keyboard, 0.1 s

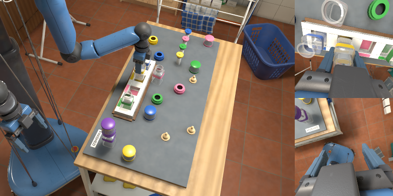R -333 869 465, 30 95 -13, -39 0 -92, 94. L 37 985 931, 0 100 0, -30 0 -95, 49. Base. Camera 1950, 6 80 60, 100 -7 0

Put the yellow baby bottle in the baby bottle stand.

L> f6 s1 x8
